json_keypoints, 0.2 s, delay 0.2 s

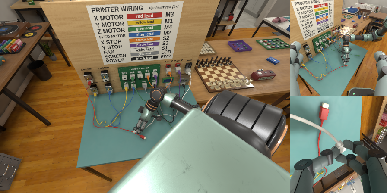R 353 -221 92, 3 61 -79, -61 64 47, 0, tips 0 -6 143, 12 15 148, -12 1 141. L 430 127 554, 0 -96 -29, -100 0 0, 126, tips 0 75 145, 12 -74 147, -12 -74 147. Base. Camera 108 -52 746, 45 -42 -78, -68 -73 0
{"right": {"points": [349.8, -294.6, 186.6, 359.5, -227.7, 86.9, 347.2, -215.0, 96.3], "thumb": [0.0, -6.0, 143.2], "index": [11.5, 15.0, 148.0], "middle": [-11.5, 0.7, 140.7]}, "left": {"points": [430.4, 242.2, 588.7, 357.2, 127.3, 554.2, 503.3, 127.3, 553.8], "thumb": [0.0, 75.1, 145.5], "index": [11.5, -74.1, 146.5], "middle": [-11.5, -74.1, 146.5]}, "base": [0.0, 0.0, 0.000]}

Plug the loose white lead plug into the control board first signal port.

{"right": {"points": [357.6, -311.6, 227.0, 366.9, -250.2, 123.8, 358.3, -235.3, 133.8], "thumb": [0.0, 16.8, 129.5], "index": [11.5, -16.0, 132.4], "middle": [-11.5, -2.8, 138.6]}, "left": {"points": [430.5, 242.3, 588.5, 357.3, 127.4, 554.1, 503.4, 127.4, 553.6]}, "base": [0.1, 0.1, 0.001]}
